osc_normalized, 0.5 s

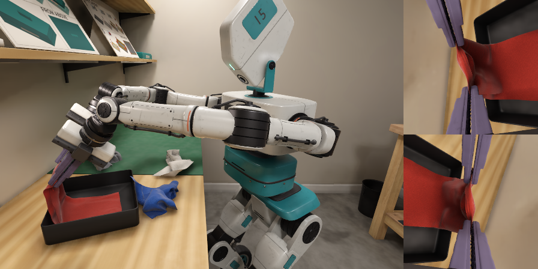R 708 -119 156, 64 30 -71, 76 -10 64, 3. L 717 -19 142, 57 -35 -74, -76 10 -64, 3. Base. Camera 631 612 443, -45 -84 -31, -88 47 2

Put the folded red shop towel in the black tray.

[-0.113, 0.034, -0.109, 0.015, 0.110, 0.001, 0.96, -0.089, 0.034, -0.110, 0.016, 0.103, 0.000, 0.92, 0.000, 0.000, 0.000]
